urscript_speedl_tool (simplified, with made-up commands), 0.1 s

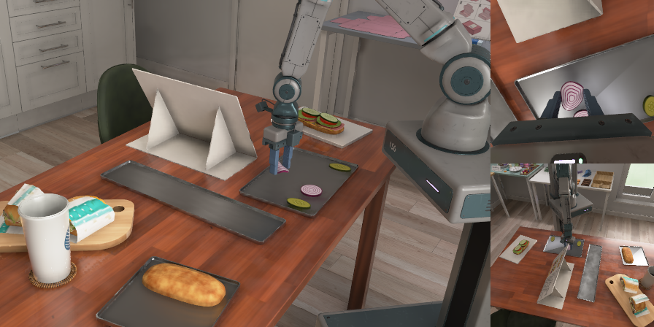R 129 667 1313, 0 100 0, 68 0 73, 43. Base. Camera 717, 2 45 89, 100 -5 0

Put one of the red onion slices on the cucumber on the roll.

speedl(in_tool([0.000, 0.000, -0.010, 0.00, 0.00, 0.00]), a=5)
rq_move(155)
set_base([0.000, 0.000, 0.00])
